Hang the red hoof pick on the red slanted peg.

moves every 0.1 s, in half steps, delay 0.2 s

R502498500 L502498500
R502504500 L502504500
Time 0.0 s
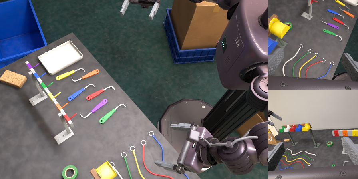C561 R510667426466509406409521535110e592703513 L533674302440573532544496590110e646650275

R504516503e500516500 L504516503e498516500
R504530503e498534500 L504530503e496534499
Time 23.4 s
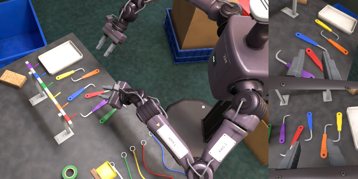C561 R473730423447569451436505577048e564697506 L480736375427553543544487589032e576720288

R485544430517524477500 L552472412484520501500
R487546434514524478500 L554474415482516498500
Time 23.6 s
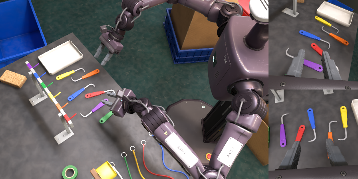C561 R471735415449576460444505582048e556695495 L485733366431555547552492585032e583714280

R488548438514524478500 L556478415482512496500
R490546447516524481500 L558478416482510496500
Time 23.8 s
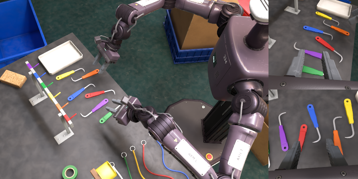C561 R469741407453583469452505588048e550694483 L491730356434558548558498582032e591706274

R494544458516522483500 L561480416482508496500
R494540466511518488500 L561480420483506495500
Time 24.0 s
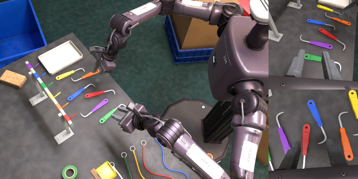C561 R467747400458588479461503592048e546692470 L497728347437562546561502579032e600697270

R495536473507510495500 L558480426483504493500
R497526483502504498500 L549482440487502495500
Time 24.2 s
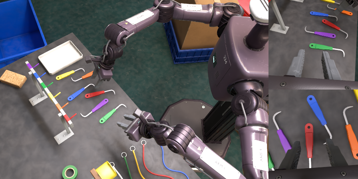C561 R466751396461591486467501594048e544691459 L504726337439566544563506578032e610685268

R501512496 L539488459491500496500
R504502503500500500500 L525494476
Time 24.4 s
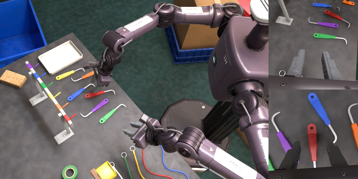C561 R466755394462592488469500595048e544692455 L510724330441570540563509577032e618675269

L510496490
L503498496498500500500
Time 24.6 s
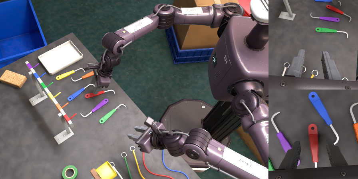C561 R466755394462592488469500595048e544692455 L513724327442571539563510577032e622671270

R502498500
hold
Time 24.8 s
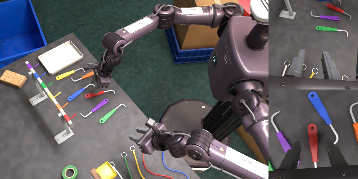C561 R466755394462592488469500595048e544692455 L513723327442572539564510577032e623671270

R502508502500500500487
R502526500
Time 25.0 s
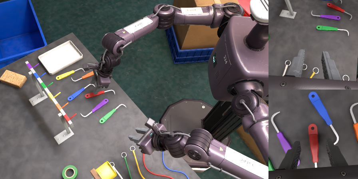C561 R466755394462592488469500595048e544692455 L512724327442572538563510577032e623671270

R502538500
R502542500500498502500
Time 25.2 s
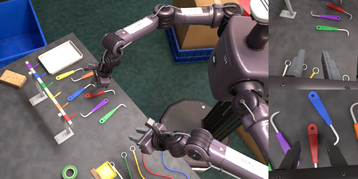C561 R466758393462592488469500595048e544694454 L513723327442572538563510577032e622671270

R504540503
R502532502
